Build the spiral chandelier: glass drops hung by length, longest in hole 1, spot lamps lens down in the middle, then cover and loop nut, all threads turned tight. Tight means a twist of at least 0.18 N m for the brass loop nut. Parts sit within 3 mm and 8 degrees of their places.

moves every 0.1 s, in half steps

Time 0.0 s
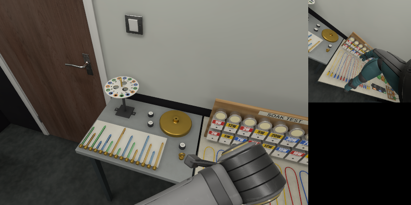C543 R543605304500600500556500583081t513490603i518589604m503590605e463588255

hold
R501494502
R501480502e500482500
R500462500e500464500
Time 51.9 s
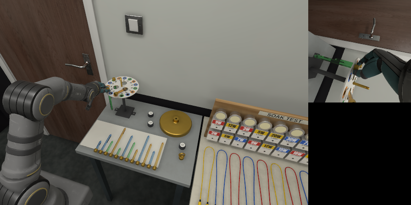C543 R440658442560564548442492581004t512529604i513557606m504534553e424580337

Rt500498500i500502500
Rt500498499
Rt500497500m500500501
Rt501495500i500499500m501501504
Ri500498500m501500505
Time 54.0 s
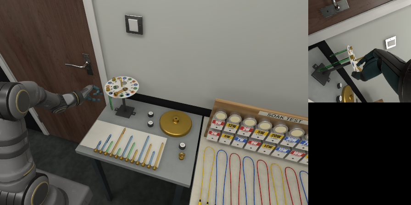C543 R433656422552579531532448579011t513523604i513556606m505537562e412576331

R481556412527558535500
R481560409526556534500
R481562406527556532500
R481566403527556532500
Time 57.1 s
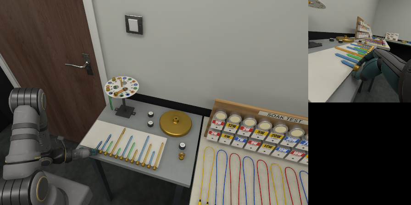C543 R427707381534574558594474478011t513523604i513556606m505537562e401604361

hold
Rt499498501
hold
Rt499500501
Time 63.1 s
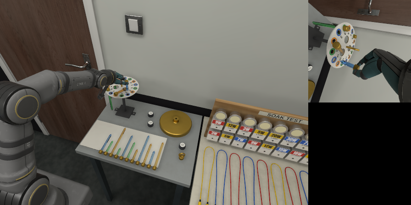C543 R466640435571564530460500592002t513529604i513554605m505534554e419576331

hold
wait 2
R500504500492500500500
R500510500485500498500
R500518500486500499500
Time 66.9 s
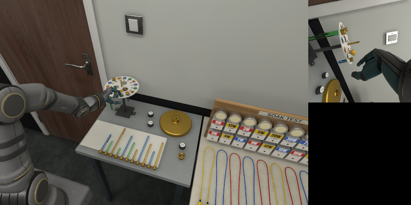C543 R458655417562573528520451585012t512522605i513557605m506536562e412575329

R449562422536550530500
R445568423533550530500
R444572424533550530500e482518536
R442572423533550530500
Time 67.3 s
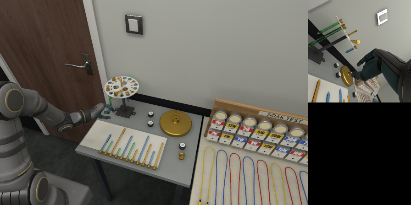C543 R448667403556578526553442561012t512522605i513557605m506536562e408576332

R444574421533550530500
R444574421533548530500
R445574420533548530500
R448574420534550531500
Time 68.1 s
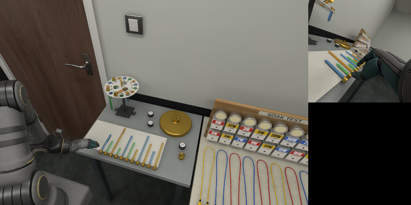C543 R431692375542584534591459491012t512522605i513557605m506536562e399587347

R489544467536538530500
R496530484526526522500
R502516496515514513500
R503506500507506507500
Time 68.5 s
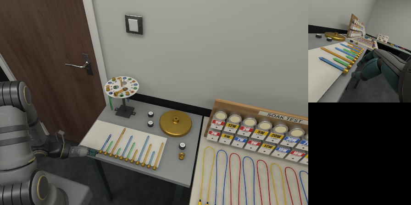C543 R430697372537584540592473471012t512522605i513557605m506536562e399590350

R501502501503502503500
hold
hold
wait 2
R510508507509498498500
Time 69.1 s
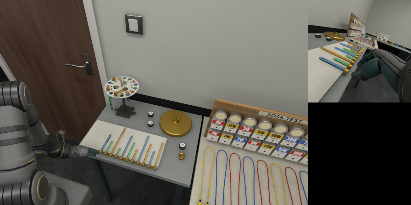C543 R430697372537584541592474471012t512522605i513557605m506536562e400590350

R518518516517494495500
R520532522523492492500
R517538525523492492500
R513536520517494495500
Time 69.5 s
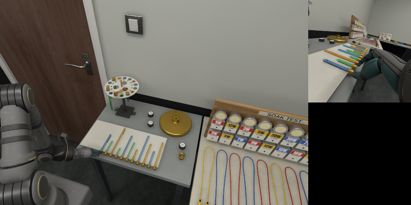C543 R432701375538578550592474471012t512522605i513557605m506536562e397597355

R508532517
R505522512
R501516507
R500508503
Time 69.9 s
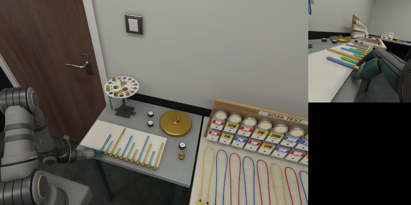C543 R433706378538574555592474471012t512522605i513557605m506536562e396602359

hold
hold
R501502501500500500500t499503500
Rt499505500
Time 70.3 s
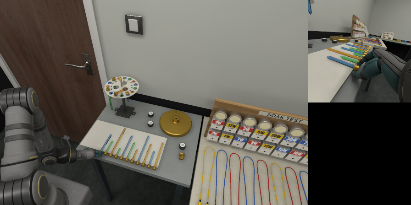C543 R433707379538574555592474471010t513525605i513557606m506536562e396603359

hold
Rt499505500
Rt499505500
Rt500505500
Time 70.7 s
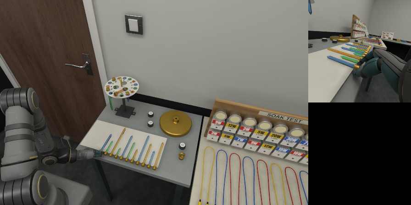C543 R433707379538574555592474471005t513529605i512557606m506536562e395603359

Rt501508497i502490497m500500499
Rt501517492i503479493m500500497
Rt502520490i504476491
Rt501513495i502485496m500500497
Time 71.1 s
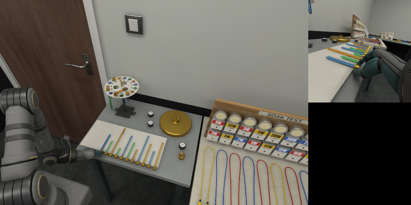C543 R433707379538574555592474471002t513531604i515555605m506537560e395603359

Rt501512495i501487496m500500497
hold
Rt502512496m500500497
hold
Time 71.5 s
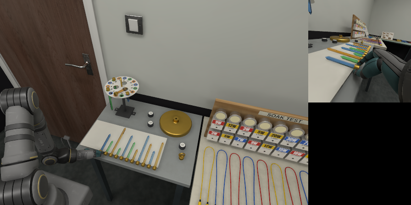C543 R433707379538574555592474471003t513530604i513555605m506537556e395603359

hold
Rm499497498
hold
hold
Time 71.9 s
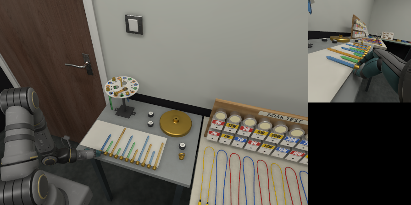C543 R433707379538574555592474471002t513530604i513555605m505534554e395603359

hold
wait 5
R501492499
R501484499
R500474500
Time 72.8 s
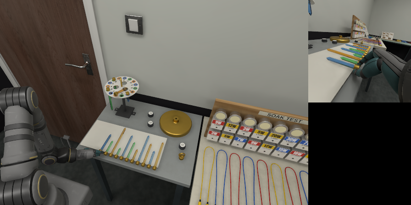C543 R433705378538574555592474471002t513530604i513555605m505534554e396602358

R500466503
R501450510497494500500
R502436520492488500500
R500434538486478499500
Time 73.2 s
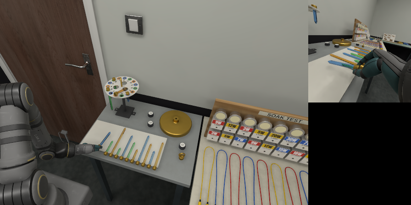C543 R433696381535576555593473476002t513530604i513555605m505534554e398594353

R496444555482468498500
R491452573479458495500
R488456590478450493500
R485456601479446492500
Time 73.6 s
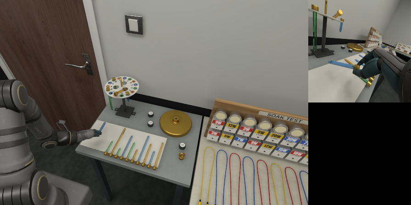C543 R431689392525581552595470501002t513530604i513555605m505534554e402585345

R483458605481446491500
R483456608483446488500
R483452608486446485500
R483448608487444482500
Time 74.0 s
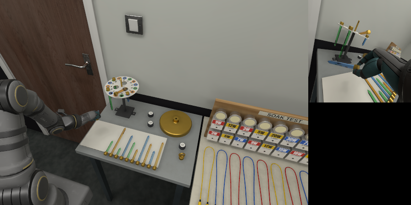C543 R427680413514586549585464539002t513530604i513555605m505534554e404582341

R486444606488444481500
R489440603491446478500
R492436600492448477500
R492432597493448474500
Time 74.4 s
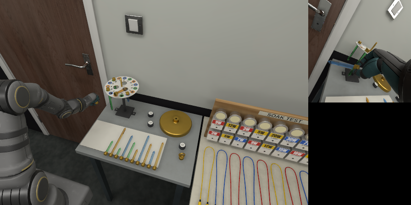C543 R425669432510588547562458566002t513530604i513555605m505534554e407581340

R496428593493450471500
R501424589493450469500
R505422585493452466500
R512420578493452463500
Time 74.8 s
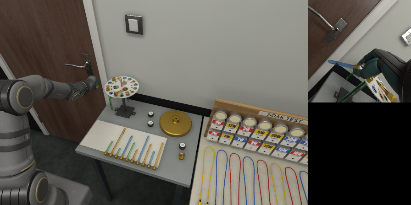C543 R425656447514588546529452583002t513530604i513555605m505534554e408581340

R516418573493454460500
R526416566492458459500
R530416562489460456500
R539418554488462454500
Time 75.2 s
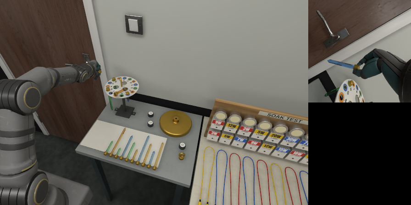C543 R429641459525586545494455589002t513530604i513555605m505534554e412582342

R545418546488464451500
R554420537488468451500
R561424531486470450500
R570434525484472447500
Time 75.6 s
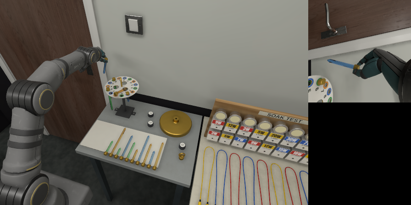C543 R440627466542579545464470588002t513530604i513555605m505534554e418586346

R577444519484474447500
R584468515482476446500
R586492510484478450500
R566518507489484461500
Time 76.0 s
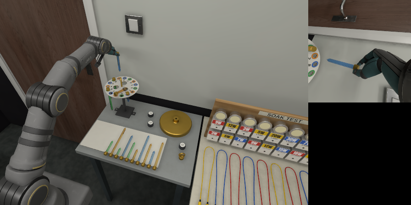C543 R455622469559568544445494583002t513530604i513555605m505534554e425592351

R541532506492492477500
R517530503498496489500
R507518502
R503508500500500500500
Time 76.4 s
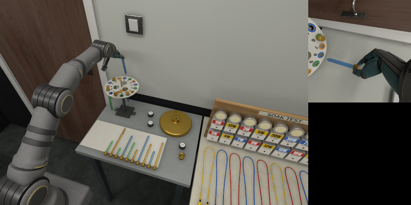C543 R458626469563564544442500582002t513530604i513555605m505534554e427595352

R500502500
hold
hold
hold
R503498497497500506500
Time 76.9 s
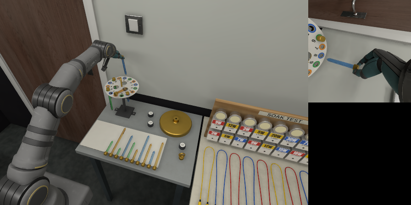C543 R458627470563564544442500582002t513530604i513555605m505534554e427595353

R503500497492500512500
R503504497491500514500
R501508499492500512500
R500516497
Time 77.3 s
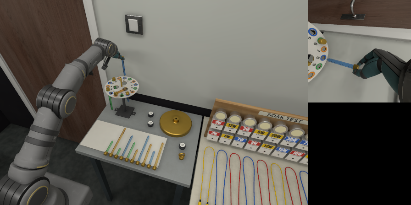C543 R458628469558570541442500582002t513530604i513555605m505534554e428598354

R501520499
R501530499
R501538499
R501554499
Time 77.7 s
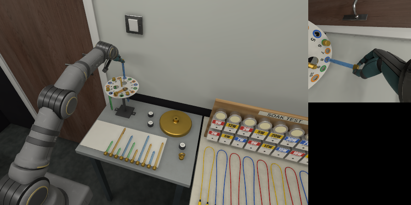C543 R458633469557571540442500582002t513530604i513555605m505534554e429598354

R501566499
R501580499
R500586500
R501582499
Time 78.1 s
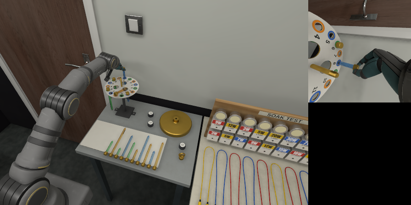C543 R458646469557571541442500582002t513530604i513555605m505534554e430599355

R501570499
R500552497
R500534500
R500518500
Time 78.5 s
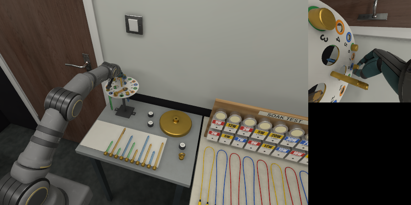C543 R458657469557571541442500582002t513530604i513555605m505534554e432602356

R500508500
R501502499
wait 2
R500500500t501506498i501493498
Rt501500500i500499500
Rt500499500i500501500
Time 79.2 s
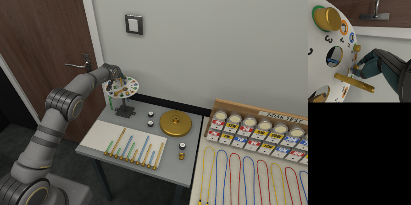C543 R458658469557571541442500582003t513529604i512556605m505534554e432602356

Rt500499500i500502500
Rt500498500i500502500
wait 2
Rt500496500i500499500m500501503
Ri500498500m500502506
R501496499
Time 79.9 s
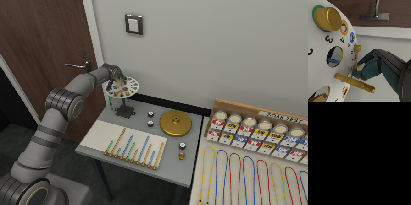C543 R458658469557571541442500582009t513524604i512557605m505534557e432602356

R501490499i500499500m500502504
R501480499t500499500m500501503
R487470504506502503500m500501503
R464462511514504506500
